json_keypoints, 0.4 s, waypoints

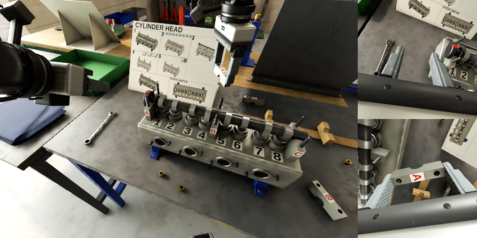R 481 -197 228, 0 0 -100, 100 1 0, 85. L 442 135 239, 72 -26 -64, -34 -94 0, 45. Base. Head -9 46. Camera 119 -13 433, 68 -11 -72, -16 -99 0
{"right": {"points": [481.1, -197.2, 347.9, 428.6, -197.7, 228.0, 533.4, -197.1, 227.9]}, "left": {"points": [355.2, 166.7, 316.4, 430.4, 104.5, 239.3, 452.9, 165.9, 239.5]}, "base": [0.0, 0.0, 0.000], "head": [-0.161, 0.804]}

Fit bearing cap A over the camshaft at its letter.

{"right": {"points": [470.2, -38.0, 370.4, 426.7, -17.6, 250.6, 512.6, -58.3, 250.2]}, "left": {"points": [355.3, 167.1, 316.0, 430.5, 104.8, 239.0, 453.0, 166.2, 239.1]}, "base": [-0.2, 0.0, 0.000]}
